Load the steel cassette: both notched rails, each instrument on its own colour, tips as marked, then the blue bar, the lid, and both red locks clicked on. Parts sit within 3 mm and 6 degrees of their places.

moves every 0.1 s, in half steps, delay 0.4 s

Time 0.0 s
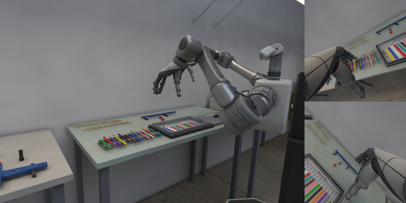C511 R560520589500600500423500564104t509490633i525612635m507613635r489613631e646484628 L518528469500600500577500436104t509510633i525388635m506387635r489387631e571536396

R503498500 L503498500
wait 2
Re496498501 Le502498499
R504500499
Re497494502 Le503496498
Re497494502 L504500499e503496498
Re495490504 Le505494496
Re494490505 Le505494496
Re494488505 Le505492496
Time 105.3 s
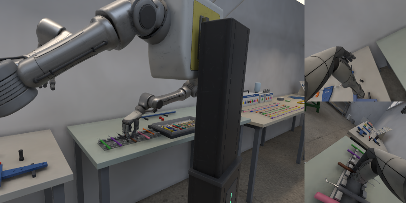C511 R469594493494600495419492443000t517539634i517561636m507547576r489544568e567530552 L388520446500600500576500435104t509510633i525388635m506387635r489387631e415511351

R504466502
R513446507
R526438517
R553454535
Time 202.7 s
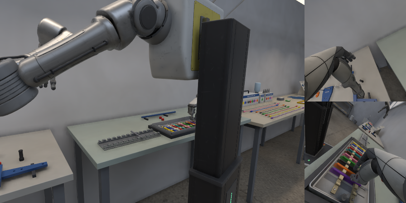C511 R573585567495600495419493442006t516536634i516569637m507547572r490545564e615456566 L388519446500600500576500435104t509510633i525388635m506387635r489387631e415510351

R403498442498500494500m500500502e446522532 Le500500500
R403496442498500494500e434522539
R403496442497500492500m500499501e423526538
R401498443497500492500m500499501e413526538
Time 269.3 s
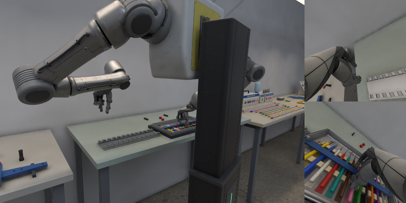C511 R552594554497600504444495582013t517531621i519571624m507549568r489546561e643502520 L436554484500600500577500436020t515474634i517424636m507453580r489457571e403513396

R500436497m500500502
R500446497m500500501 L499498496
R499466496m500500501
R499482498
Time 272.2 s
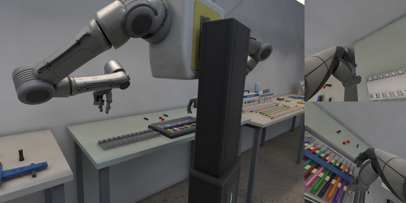C511 R576578572498600502443497582062t512513634i525595635m507587635r489544571e652472523 L436554484500600500577500436020t515474634i517424636m507453580r489457571e403513396

R592498562499500498500t500502500i500495500
R591498561t500499500i501500500m500499500
R588498563t500504499i500499499m500498499r500500499
R590498562t500501500i500498500m500499500r500500501
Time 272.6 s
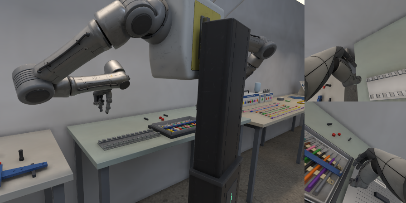C511 R595578585499600502443498582040t514524634i525581635m507578635r489544571e654469519 L436554484500600500577500436020t515474634i517424636m507453580r489457571e403513396

R590498562500500497500i500499500r500500501
R588498560t500504500i500498500m500498500r500500499
R579510555t500500501i500499500m500501500r500500499
R566522545m500501500r500499500
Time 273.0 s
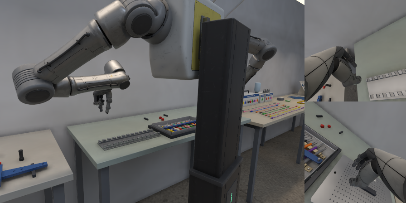C511 R613578599499600500443499582035t514525634i525577635m507575635r489544571e654472518 L436554484500600500577500436020t515474634i517424636m507453580r489457571e403513396

R540530525t500498500r500500501
R517530509500500497500
R504520499
R500506497
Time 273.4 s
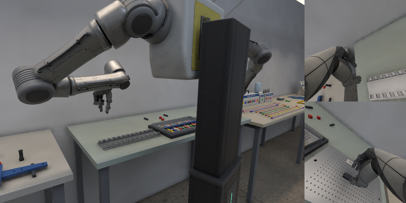C511 R631580612499600500442500582033t515527634i525575635m507575635r489544571e651477522 L436554484500600500577500436020t515474634i517424636m507453580r489457571e403513396

hold
hold
R500512497
R499526498
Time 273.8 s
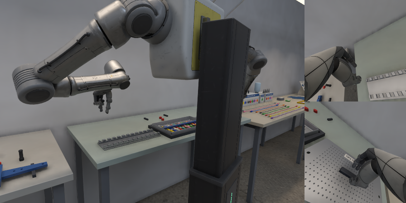C511 R634585614500600500442500582034t514526634i525575635m507576635r489544572e648485525 L436554484500600500577500436020t515474634i517424636m507453580r489457571e403513396

R498534497
R499530496
R500518497
hold
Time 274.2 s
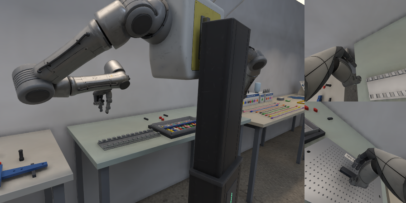C511 R634587614500600500442500582034t514525634i525575635m507576635r489544572e648486525 L436554484500600500577500436020t515474634i517424636m507453580r489457571e403513396

R500498497
Rt500502500i500499500m500499500
Rt501505500i500496500m500495500
Ri500496500
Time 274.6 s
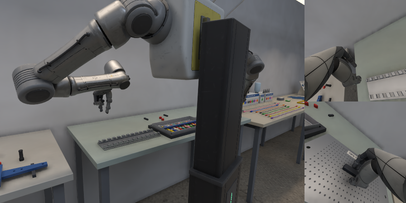C511 R634592614500600500442500582034t514525634i525575635m507576635r489544572e645492526 L436554484500600500577500436020t515474634i517424636m507453580r489457571e403513396

Rt501504500i500496500m500495500
Rt501504500i500495500m500495500
Rm500495500
Rt501503500i500495500m500495500
Rt501503500i500498500m500501500
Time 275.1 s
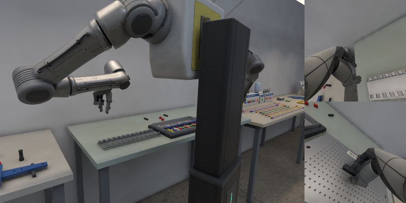C511 R634593614500600500442500582026t515530634i525572635m507571635r489544572e645492526 L436554484500600500577500436020t515474634i517424636m507453580r489457571e403513396

Rt501504500i500501500m500501500
Rt500499500i500499500m500499500
Rt500505499i499495499m500495499r500500499
Rt501512496i499491498m499491497r500500497
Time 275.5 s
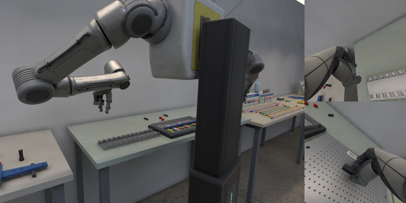C511 R634592614500600500442500582017t516534634i526567636m507567636r489544572e645492526 L436554484500600500577500436020t515474634i517424636m507453580r489457571e403513396

Rt502518494i499490497m499490496
Rt501517494r500500497
Rt501517494i498491497m500491496r500500497
Rt501517494i498491497r500500497
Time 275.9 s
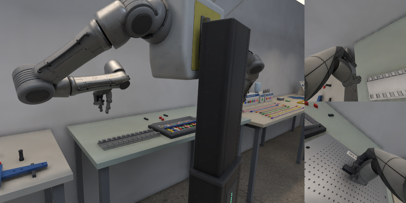C511 R634592614500600500442500582015t516535634i525566636m507566636r489544571e645492526 L436554484500600500577500436020t515474634i517424636m507453580r489457571e403513396

Rt501517494r500500497
R500496497t501517494r500501497
R500488497t501517494r500501497
R500478497t501517494r500501497
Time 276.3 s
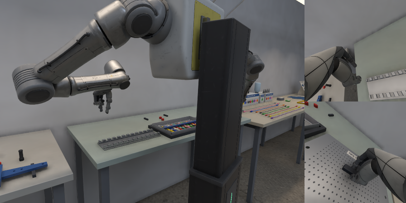C511 R634593614500600500442500582013t516536634i525565635m507565635r489544567e645492526 L436554484500600500577500436020t515474634i517424636m507453580r489457571e403513396

R499454498t501517494e513470497
R498436497t501517494r500501498 L499498496500500500500
R499434496t501517494
R500450497t501517494r500502499
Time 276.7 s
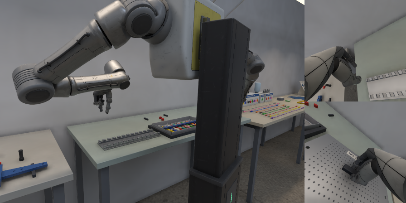C511 R634592614500600500442500582013t516536634i525565635m507565635r489545563e645491526 L436554484500600500577500436020t515474634i517424636m507453580r489457571e403513396

R500470497t501517494 L500500497
R502484499t501517494
R500492497t501517494
Rt501517494
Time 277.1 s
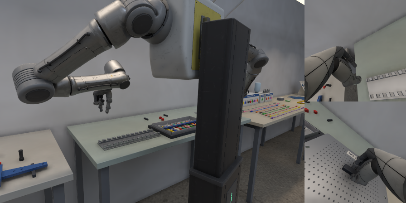C511 R634581614501600500442500582013t516536634i525565635m507565635r489546561e649483524 L436554484500600500577500436020t515474634i517424636m507453580r489457571e403513396

Rt501517494
Rt501517494
Rt501517494
R490488490t501517494
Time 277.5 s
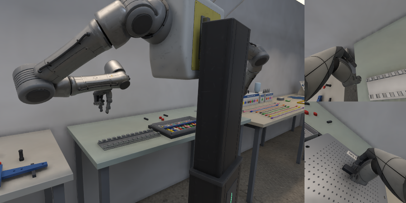C511 R634579614500600500442500582013t516536634i525565635m507565635r489547560e650480524 L436554484500600500577500436020t515474634i517424636m507453580r489457571e403513396

R475484481t501517494
R452484464t501517494
R431490448t501517494
R415492437t501517494
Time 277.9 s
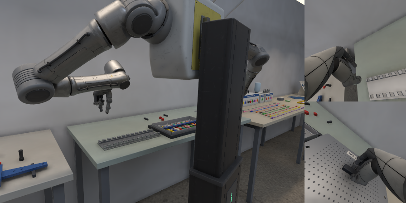C511 R634579614500600500442500582013t516536634i525565635m507565635r489547560e650480524 L436554484500600500577500436020t515474634i517424636m507453580r489457571e403513396

R411494435t501517494
R409496437501500502500t501517494
R409496437t500517494
R411496435t500517494
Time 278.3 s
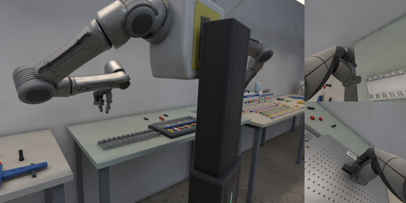C511 R623578606501600500443500582013t516536634i525565635m507565635r489547560e652475521 L436554484500600500577500436020t515474634i517424636m507453580r489457571e403513396

R411494435500500500500t500517494
R411494435t500517494
R408494435t500517494e486492531
R411494435t500517494e483496536
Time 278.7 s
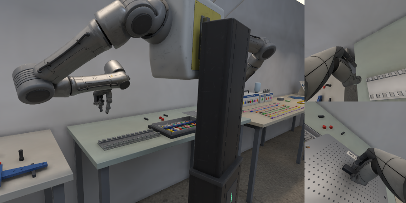C511 R605578593501600501443500582013t516536634i525565635m507565635r489547560e654470519 L436554484500600500577500436020t515474634i517424636m507453580r489457571e403513396

R409494437t500517494e481504538
R411494435501498502500t500517494e477516539
R411494435t500517494e476530534
R411494435t500517494e475540533
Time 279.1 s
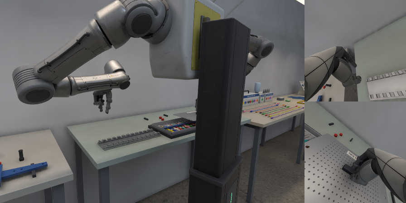C511 R586578580501600501443500582013t516536634i525565635m507565635r489547560e653467523 L436554484500600500577500436020t515474634i517424636m507453580r489457571e403513396

R411494435500500500500t500517494i499491497
R416498439t500517494
R424502445t500517494
R450510463t500517494
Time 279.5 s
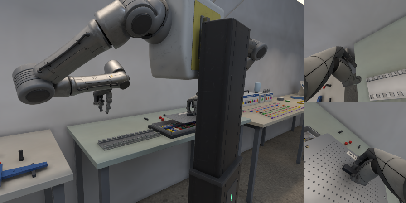C511 R568578568501600502443499582013t516536634i525565635m507565635r489547560e649471530 L436554484500600500577500436020t515474634i517424636m507453580r489457571e403513396

R474516480t500517494
R493514491t500517494
Rt500517494
R500496497t500517494
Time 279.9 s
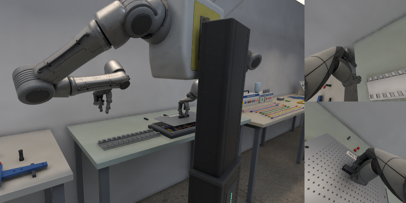C511 R551579556501600502443499582013t516536634i526565635m507565635r489547560e644485532 L436554484500600500577500436020t515474634i517424636m507453580r489457571e403513396

Rt500517494
Rt500517494
Rt500517494
Rt500517494
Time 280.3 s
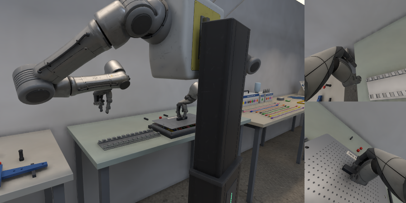C511 R550582555501600502443499582013t516536634i526565635m507565635r489547560e642491531 L436554484500600500577500436020t515474634i517424636m507453580r489457571e403513396

R502496499t500517494
R502498499t500517494e495500504
R502500499500502500500t500517494e495502504
R500502497t500517494e496506501
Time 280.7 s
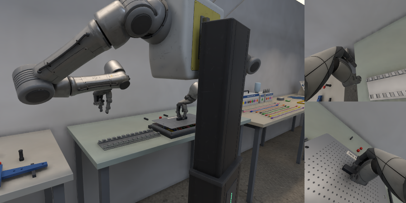C511 R550582555501600502443499582013t516536634i526565635m507565635r489547560e642491531 L436554484500600500577500436020t515474634i517424636m507453580r489457571e403513396

R500504497t500517494e497506500
R500504497t500517494e497506500
R500504497t500517494e497506500
R500506497t500517494e496510498
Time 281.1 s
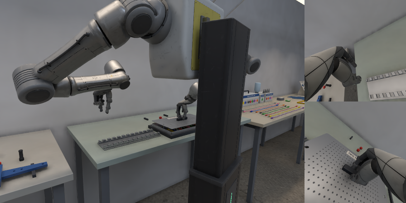C511 R550583555501600502443499582013t516536634i526565635m507565635r489547560e642491531 L436554484500600500577500436020t515474634i517424636m507453580r489457571e403513396

R500508497t500517494e496510498
R500508497t500517494e496510498
R500504497t500517494e497506500
Rt500517494e498502501
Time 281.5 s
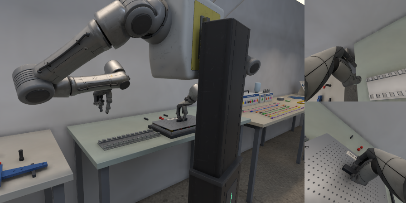C511 R550585555501600502443499582013t516536634i526565635m507565635r489547560e642493531 L436554484500600500577500436020t515474634i517424636m507453580r489457571e403513396

Rt500517494
Rt500517494
R500498497t500513496i499493498m499493497
Rt500504499i500498499m500498499
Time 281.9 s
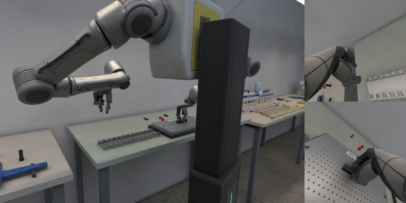C511 R550587555501600502443499582013t516536634i526565635m507565635r489547560e642495530 L436554484500600500577500436020t515474634i517424636m507453580r489457571e403513396

Rt500499500i500501500m500501500
hold
Ri500501500m500501500
Rt500499500i500501500m500501500
Rt500497500i500503500m500503500
Rt499493500i500507500m500507500r500498503
Rt499492500i500508500m500508500r500497507
Rt499495500r500497507
Rm499502500r500499506
Rr500500504
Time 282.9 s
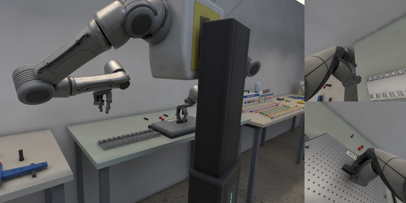C511 R550587555501600502443499582021t516532634i526569635m507569636r489547560e642495530 L436554484500600500577500436020t515474634i517424636m507453580r489457571e403513396

R500496497r500500503
R500482497
R498468501502498499500
R488456514502492499500
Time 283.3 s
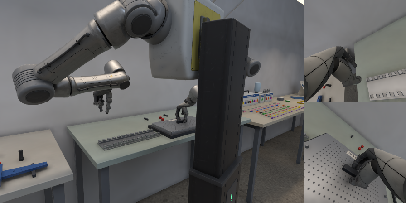C511 R550587555501600502443499582034t515526634i526576635m507576636r489544569e642495530 L436554484500600500577500436020t515474634i517424636m507453580r489457571e403513396

R478454530500482500500e485444555
R464468548498472501500e472446568
R456486563498464501500e460458569
R452496571498462501500e455470566
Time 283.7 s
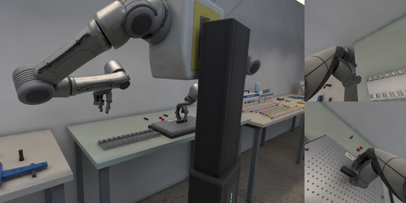C511 R550583556501600502443499582034t515526634i526576635m507576636r489544571e642493531 L436554484500600500577500436020t515474634i517424636m507453580r489457571e403513396

R452498571500462500500i499499500m500499500e453474563
R452498568500462500500
R450496570498460501500i500499500
R452496571498460501500
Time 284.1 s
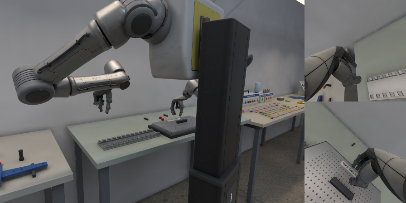C511 R542578566501600502427499568034t515526634i526576635m507576636r489544571e637483543 L436554484500600500577500436020t515474634i517424636m507453580r489457571e403513396

R450496570498462501500t500501500
R452498568500464500500
R456504563500466500500
R469524548500474500500
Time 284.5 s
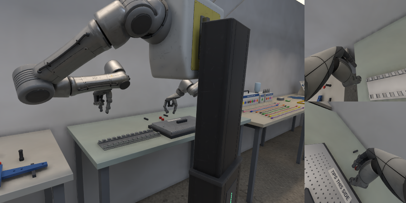C511 R531578581500600501411500545033t515526634i526575635m507575636r489544571e626478556 L436554484500600500577500436020t515474634i517424636m507453580r489457571e403513396

R481546528500484500500
R493550508
R499538498
R501520494
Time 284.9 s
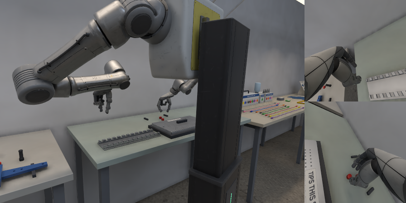C511 R522580595500600500402500521032t515527634i526575635m507575636r489544571e611472568 L436554484500600500577500436020t515474634i517424636m507453580r489457571e403513396

R500506497
R500500497
hold
hold
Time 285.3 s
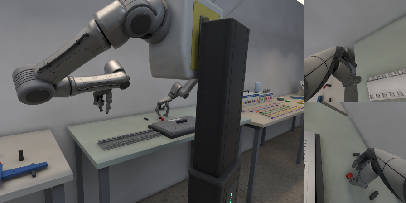C511 R520589598500600500401500516032t515527634i526575635m507575636r489544571e603477571 L436554484500600500577500436020t515474634i517424636m507453580r489457571e403513396

hold
hold
hold
hold
hold
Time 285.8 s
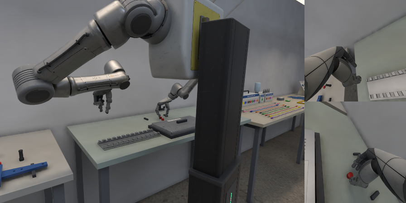C511 R520590598500600500401500516032t515527634i526575635m507575636r489544571e603479571 L436554484500600500577500436020t515474634i517424636m507453580r489457571e403513396

hold
R502510496
R502522496
R502528496
R500526497
R502516496
hold
R500498497
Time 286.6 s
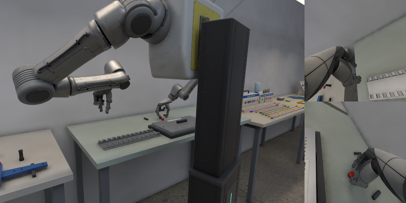C511 R520592598500600500401500516032t515527634i526575635m507575636r489544571e603481571 L436554484500600500577500436020t515474634i517424636m507453580r489457571e403513396

Rt500501500i500498500m500498500
Rt501504500i500495500m500494500
Ri500495500
Rt501504501i500495500m500494500
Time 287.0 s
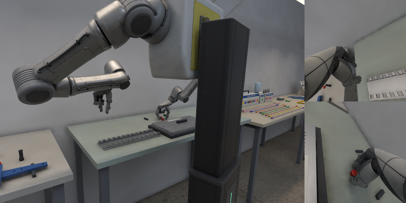C511 R521596598500600500401500516032t515527634i526575635m507575636r489544571e603484570 L436554484500600500577500436020t515474634i517424636m507453580r489457571e403513396

Rt500503501i500495500m500494500
Rt501504500i500495500m500494500
Rt501506500i500494500m500494500
Rt500501499i500494500m500500499
Ri500496500
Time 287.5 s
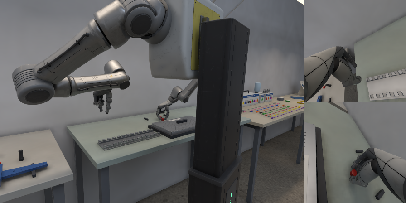C511 R521596598500600500401500516022t515531634i526569636m506569636r489544571e603484570 L436554484500600500577500436020t515474634i517424636m507453580r489457571e403513396

Rt501511497i499497498m500494497
Rt502519495i498495497m500490497r500500497
Rt502517496m500491498
Rt502517495i498493497m499490496r500500497
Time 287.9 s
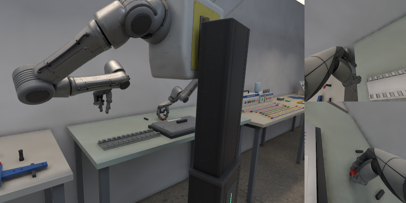C511 R520596598500600500401500516016t515532635i526564636m507565636r489544571e603484570 L436554484500600500577500436020t515474634i517424636m507453580r489457571e403513396

Rt502517495r500500497
Rt502517495i499493498r500500497
Rt501517495r500500497
Rt501517495r500501497
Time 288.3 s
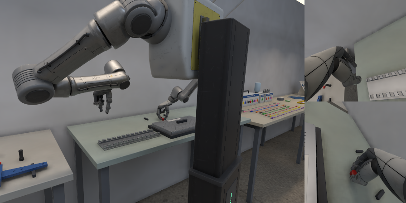C511 R521596598500600500401500516014t516534634i526563635m507565636r489544569e603484570 L436554484500600500577500436020t515474634i517424636m507453580r489457571e403513396

R500496497t501517495r500501497
R500490497t501517495r500501497
R500480497t501517495r500501498
R500460497t501517495
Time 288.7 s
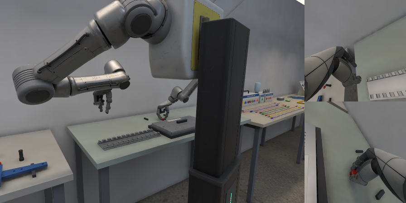C511 R521596598500600500401500516014t516534634i526563635m506564636r489544565e603484570 L436554484500600500577500436020t515474634i517424636m507453580r489457571e403513396

R500444497t501516495r500502499
R499444496t501516495
R500458497t501516495
R502476496t501516495
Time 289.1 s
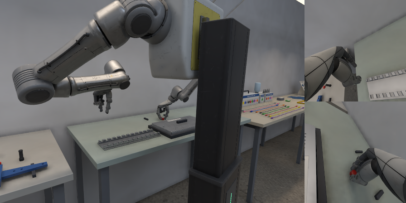C511 R520594598500600500401500516014t516534634i526563635m506564636r489545561e603483570 L436554484500600500577500436020t515474634i517424636m507453580r489457571e403513396

R500488497t501516495
Rt501516495m500490495
Rt501516495
Rt501516495
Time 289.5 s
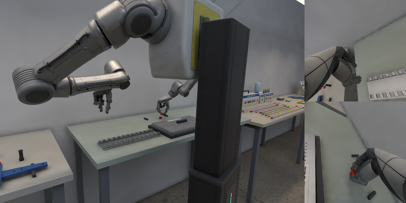C511 R520584598500600500401500517014t516534634i526563635m506564636r489547560e604474571 L436554484500600500577500436020t515474634i517424636m507453580r489457571e403513396

Rt501516495
R501496494t500516495
R501484492t500516495
R500470484t500517495
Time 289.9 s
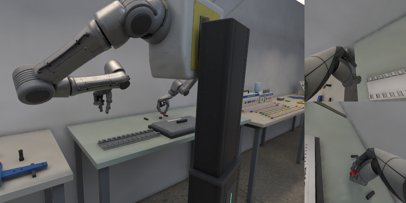C511 R520583598500600500401500516014t516534634i526563635m506564636r489547560e604473571 L436554484500600500577500436020t515474634i517424636m507453580r489457571e403513396

R498468456t500517495
R495478423t500517495
R494490398t500518495m500489496
R493496388t501520494i498492498m500488495
